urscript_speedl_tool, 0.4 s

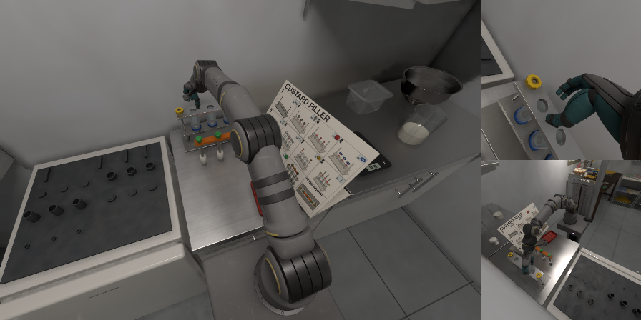R -181 489 675, -4 99 11, -61 -11 78, 41, tips 12 12 104, 20 66 105, 5 66 105. Base. Head -19 52. Camera 690, 0 78 62, 100 0 0

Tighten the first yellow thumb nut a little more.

speedl(in_tool([0.101, 0.039, 0.002, -0.03, 0.02, -0.60]), a=5)
rq_move(125)
set_thumb([0.000, 0.000, 0.000])
set_index([0.000, 0.000, 0.000])
set_middle([0.000, 0.000, 0.000])
set_base([0.000, 0.000, 0.000])
set_head([0.00, 0.00])
